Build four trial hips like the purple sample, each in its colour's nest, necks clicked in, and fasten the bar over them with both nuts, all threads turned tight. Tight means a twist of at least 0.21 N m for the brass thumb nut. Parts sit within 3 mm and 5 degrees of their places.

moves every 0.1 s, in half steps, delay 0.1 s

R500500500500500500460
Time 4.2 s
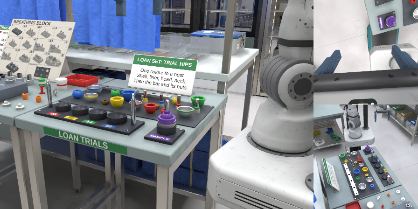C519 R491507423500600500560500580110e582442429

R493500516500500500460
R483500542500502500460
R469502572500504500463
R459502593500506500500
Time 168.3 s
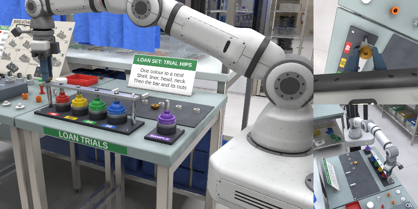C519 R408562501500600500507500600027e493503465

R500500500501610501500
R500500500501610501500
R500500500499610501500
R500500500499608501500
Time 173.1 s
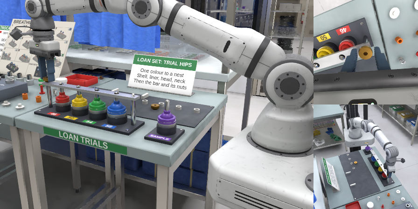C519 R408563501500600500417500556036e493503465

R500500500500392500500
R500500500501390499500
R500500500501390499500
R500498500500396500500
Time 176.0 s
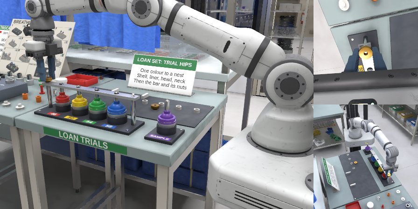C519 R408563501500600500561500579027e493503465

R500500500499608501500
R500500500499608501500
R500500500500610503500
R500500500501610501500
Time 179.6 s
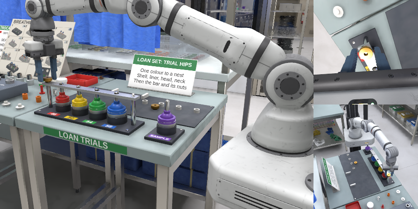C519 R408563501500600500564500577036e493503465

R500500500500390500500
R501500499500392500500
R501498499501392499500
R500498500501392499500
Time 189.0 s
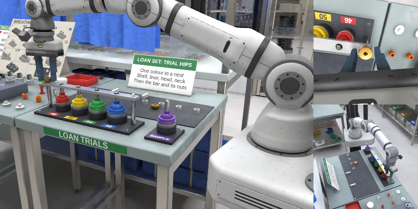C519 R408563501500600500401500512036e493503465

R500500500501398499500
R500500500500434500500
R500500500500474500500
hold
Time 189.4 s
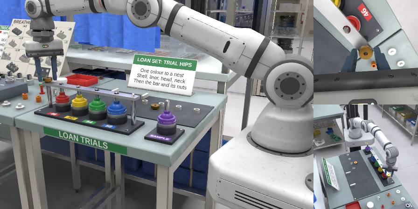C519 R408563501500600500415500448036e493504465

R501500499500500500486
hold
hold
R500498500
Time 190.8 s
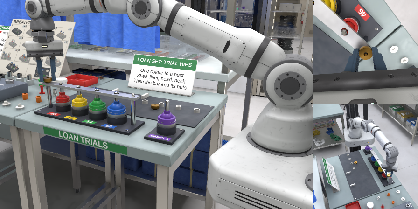C519 R408563501500600500407500462027e493503465

R500500500500490500500
hold
hold
hold
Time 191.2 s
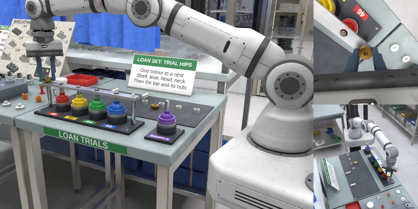C519 R408563501500600500407500464027e493503465

hold
R500500500500510500500
R500500500500522500500
R500500500500530500500
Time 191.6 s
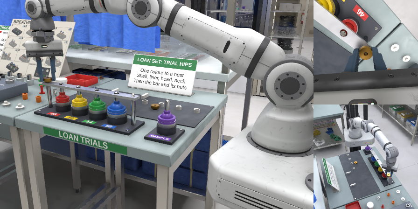C519 R408563501500600500406500467027e493503465

R500500500500530500500
R501500499500532500500
R501500499500532500500
R501500499500534500500
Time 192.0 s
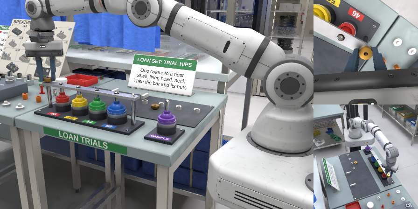C519 R408563501500600500401500486028e493503465

R500500500500532500500
R500500500500522500500
hold
hold
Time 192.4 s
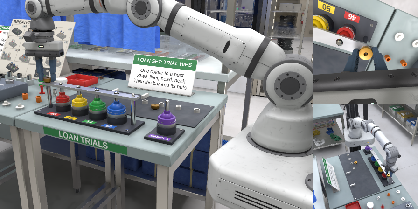C519 R408563501500600500400500502029e493503465

R500500500500502500510
R500500500500502500509
hold
hold
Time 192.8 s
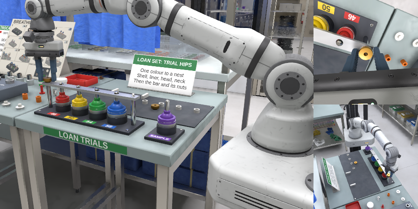C519 R408564501500600500400500503037e493503465

hold
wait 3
R500472500500500500504
R506452500
R531460502
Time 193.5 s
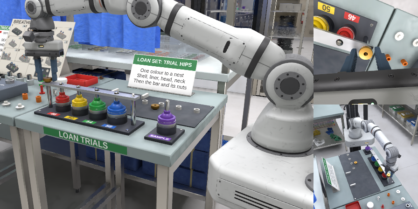C519 R407562501500600500400500503038e493504465

R560484504
R581494504500502500500
R595498504
R606498503500502500500
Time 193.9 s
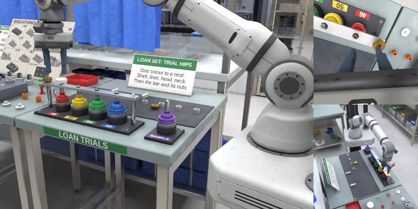C519 R418557501500600500400500504042e502487464

R612498503500502500500
R611498505500504500500
R609500503
R609500503499504499500
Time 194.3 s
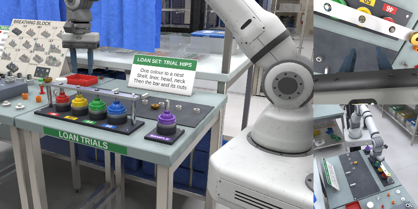C519 R440557502499600500400499506042e518469461

R611500505
R611504505500504497500
R609506503
R608512505501504499500
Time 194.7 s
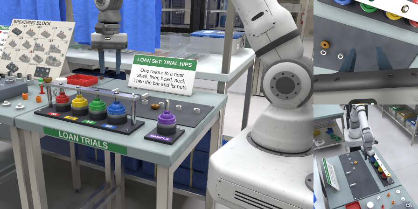C519 R463557503500600500400500508042e533458458

R608518505
R605528505500502500500
R598542504499502499500
R582558503499504499500
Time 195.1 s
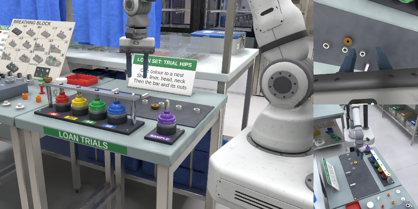C519 R486561504499600500401499510042e546451456

R552576502
R527580500
R510566501
R504544501
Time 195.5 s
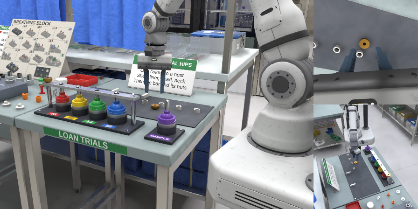C519 R498576504500600500401500512042e546452459

R500526500
R500516500500502500500
hold
hold
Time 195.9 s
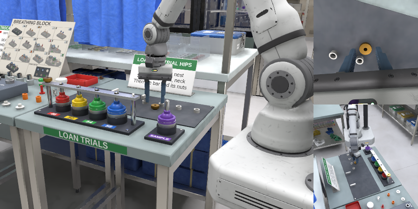C519 R498583504500600500401500513042e543455463

hold
R501508499
R501516499
R501518499
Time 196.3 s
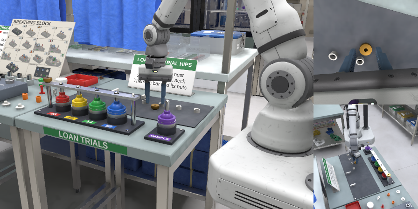C519 R499584504500600500401500513042e543455463

R501516499
R501512499
R500510500
hold
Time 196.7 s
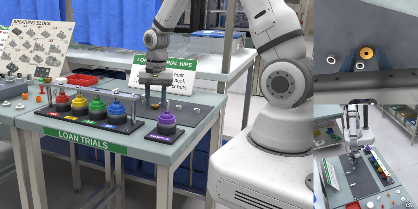C519 R499587504500600500401500513042e541456465

hold
R500498500500500500482
hold
R500500500
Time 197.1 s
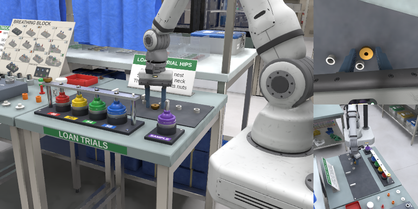C519 R499587504500600500401500513038e541457465

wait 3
R500500500500500500492
hold
hold
R501476499
R500450497
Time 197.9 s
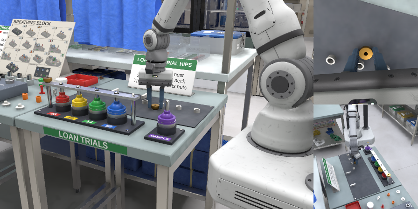C519 R499587504500600499401500513029e541457465

R495422490
R492408482
R486406465
R480414448
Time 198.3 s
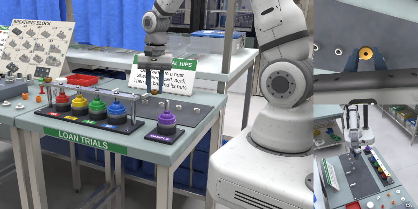C519 R498571501500600500401500513029e548451457

R471436429500500500500
R466458416
R463480408
R461494407
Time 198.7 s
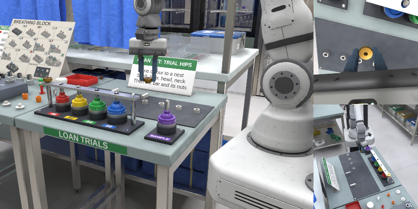C519 R492559486500600500401500513029e554446446

R463500411
R467502420
R477502440
R483502460
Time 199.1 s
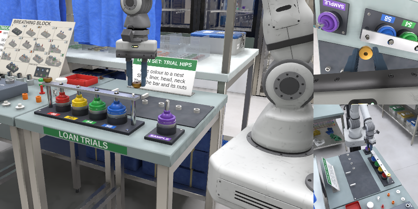C519 R485559469500600500401500513029e554446440

R491504478
R494506489
R498504496
hold
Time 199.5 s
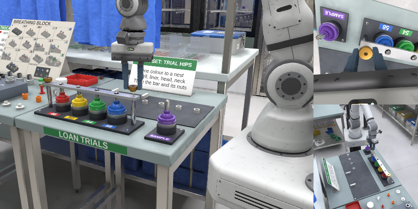C519 R483560464500600500401500513029e552446439

hold
R500504500
R500510500
R500512500
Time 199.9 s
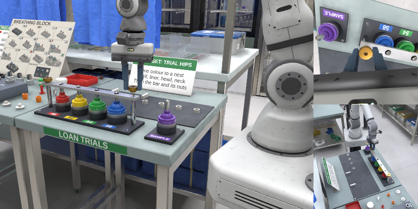C519 R483560464500600500401500513029e552446439

R500510500
R501506499
R501506499
hold
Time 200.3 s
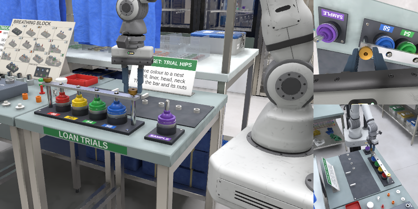C519 R483562464500600500401500513029e551446439

hold
R500502500500544500504
R500502500500588500500
R500502500500608500500
